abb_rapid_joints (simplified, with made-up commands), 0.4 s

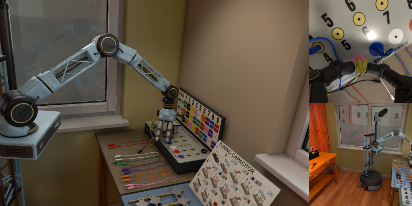R joints -40 55 -18 77 11 53 127, 761 367 863, 0 -11 -99, -25 -96 10, 19, tips 0 -23 158, 30 125 157, 0 20 160, -30 122 160. Torso joints 501. Base. Camera 608 -1118 1631, 4 93 -35, 100 -2 8
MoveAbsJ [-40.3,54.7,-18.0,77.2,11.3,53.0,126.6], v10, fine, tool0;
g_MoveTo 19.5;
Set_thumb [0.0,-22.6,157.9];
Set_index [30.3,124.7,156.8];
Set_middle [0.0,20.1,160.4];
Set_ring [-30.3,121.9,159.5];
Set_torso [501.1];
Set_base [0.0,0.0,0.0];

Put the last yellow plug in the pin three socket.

MoveAbsJ [-40.1,54.5,-17.8,77.4,11.5,52.7,126.3], v10, fine, tool0;
g_MoveTo 7.2;
Set_thumb [0.0,-19.3,158.0];
Set_middle [0.0,12.0,160.4];
Set_ring [-30.3,125.1,156.4];
